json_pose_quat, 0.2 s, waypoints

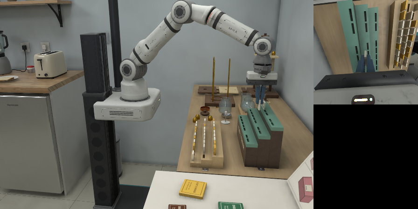R 657 -239 224, 0 0 -100, -100 0 0, 5. Base. Camera 445 -1396 577, -18 93 -31, 98 18 -3
{"arm": {"position": [0.657, -0.239, 0.224], "rotation": [0.001, 0.708, -0.706, 0.000], "gripper": 0.005}, "base": [0.000, 0.000, 0.000]}

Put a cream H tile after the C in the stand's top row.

{"arm": {"position": [0.684, -0.219, 0.223], "rotation": [-0.001, 0.708, -0.706, 0.000], "gripper": 0.000}}
